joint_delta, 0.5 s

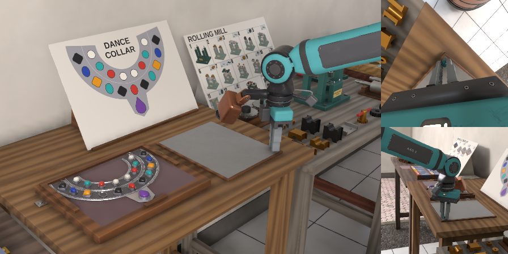R joints 3 -5 117 0 68 -38, 580 -25 844, 0 0 -100, -57 82 0, 11. Camera 255 1126 1450, 40 -81 -43, -89 -45 1

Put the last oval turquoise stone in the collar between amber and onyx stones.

R499494484500522501489
